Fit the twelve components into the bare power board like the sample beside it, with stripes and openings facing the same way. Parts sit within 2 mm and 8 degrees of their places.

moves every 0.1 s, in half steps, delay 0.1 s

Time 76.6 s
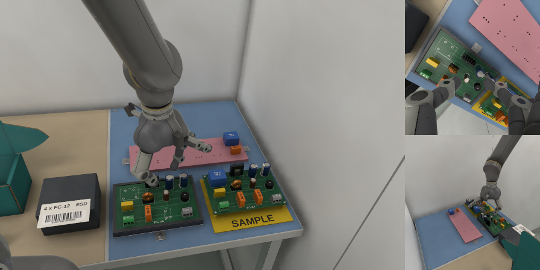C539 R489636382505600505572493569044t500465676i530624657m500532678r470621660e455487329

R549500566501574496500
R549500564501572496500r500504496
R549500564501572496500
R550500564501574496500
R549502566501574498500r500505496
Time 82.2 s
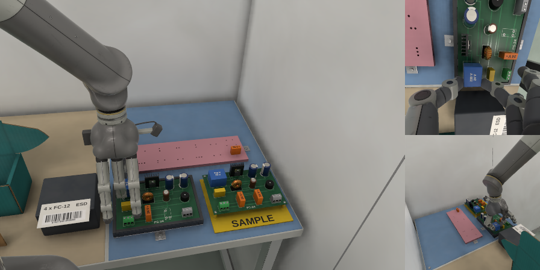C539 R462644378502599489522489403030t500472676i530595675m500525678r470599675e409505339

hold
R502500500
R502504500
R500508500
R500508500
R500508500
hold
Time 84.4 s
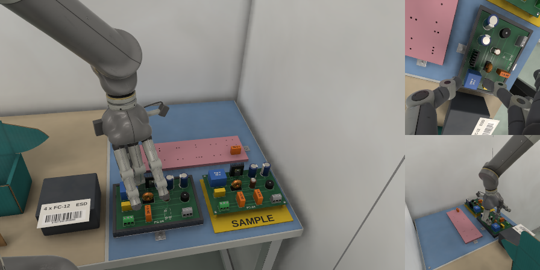C539 R472637384507599491560489421040t500467676i530619661m500530678r470617664e418500338

R558500537500426500500t500505500m500495500
R560498537500426500500t500505500m500495500
R560500537500424498500t500505500m500495500
R558500535500424498500t500503499i500500501m500496499
R558500535500426500500t500503500i500501500m500498500
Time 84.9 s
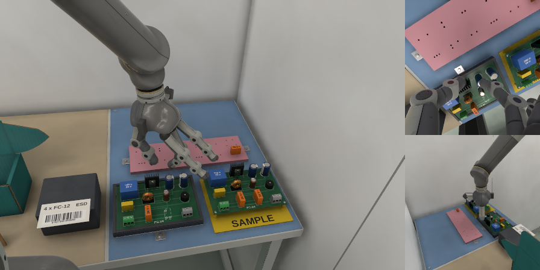C539 R488637394512599497597487481025t500475676i530625657m500523678r470621661e434499343

R560498537502426500500t500503499i500499501m500495499r500503497
R560498537502426500500t500501500i500499500m500499500r500504496
R558500535502426500500t500503499i500499501m500496499r500503497
R558500535502426500500t500500501i500501499m500502501r500505496
R560500535500426500500
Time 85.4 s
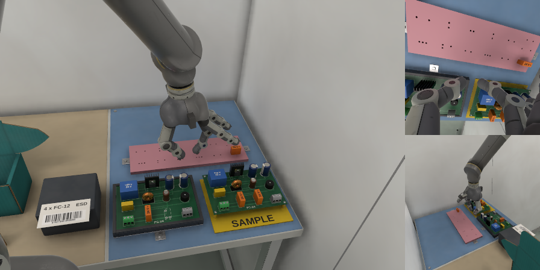C539 R503637403512599505589487543019t500477675i530625657m500519677r470620661e450499344

R560500537500426500500m500502501
R560500537502426500500i500503497r500504496
R560498537502424501500i500503497
R560498535502424501500
R562502536502426500500r500504496
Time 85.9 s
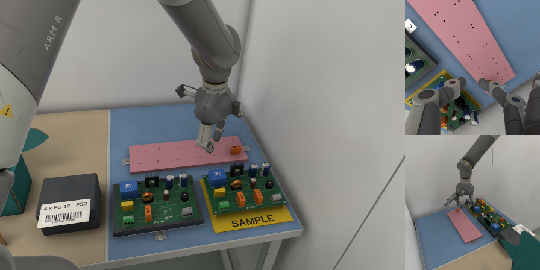C539 R519637414505599511539487591022t500476676i530621660m500521678r470622659e472503344

R560514537502428500500i500503497
R556526534502432501500
R541530525502450501500i500503497
R524526515502470500500i500503497r500504496
R508514506502486500500i500503497
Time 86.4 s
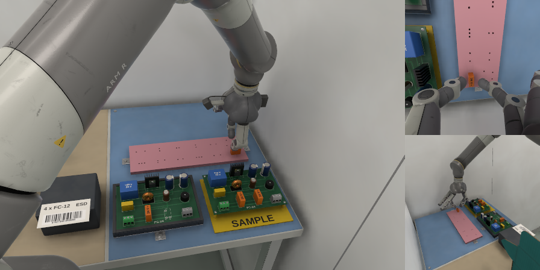C539 R533642422497599513482487597022t500476676i530619662m500521678r470622659e492515345

Ri500503497
R500500500i500503497r500503497
hold
R498502500
R500510498r500503497
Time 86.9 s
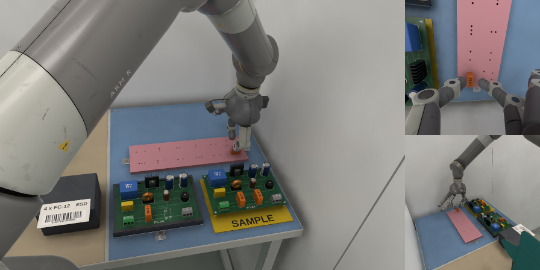C539 R534644423497599514478486597022t500476676i530616665m500521678r470621660e494517345

R501520498i500506495
R500526500
R500524500t500505500i500509492m500495500
R500518500t500506500
R500508500t500506500m500494500
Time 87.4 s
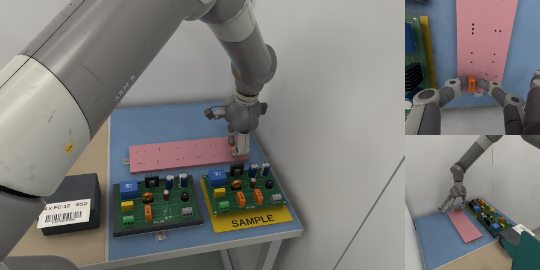C539 R534649423497599514479486597018t500478676i530619662m500519678r470621661e495520346

R500502500t500506500m500494500
Rt500506500m500494500
Rt500503499i500504496m500496499
Rt500505497i500502498m500491496r500502499
Rt500509496i500498502m500485493r500497502
Rt500510495i500494504m500485493r500493505
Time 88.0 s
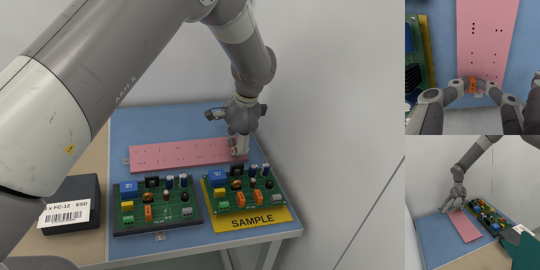C539 R534650423497599514479486597009t500483676i530619662m500515678r470621660e495521347

R500498500t500511496i500493505m500485494r500492506
R500486500i500493505r500492506
R498468499i500492505r500492505
R491444488500492498500i500492505r500492505
R481430472500480500500i500492505r500492505
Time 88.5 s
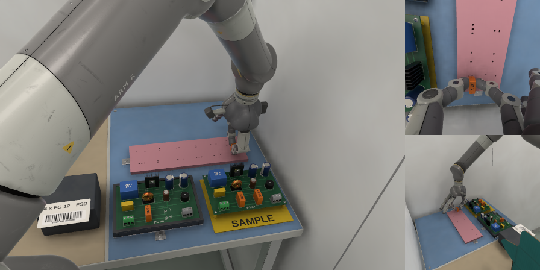C539 R533645422497599514478486596008t500483676i530609669m500514678r470609669e494516344

R463444447498460500500i500492504r500492505
R448470420498442500500r500492504
R437490408498432500500
R434498405498428500500i500495502r500496502
R432500407498428500500r500496502
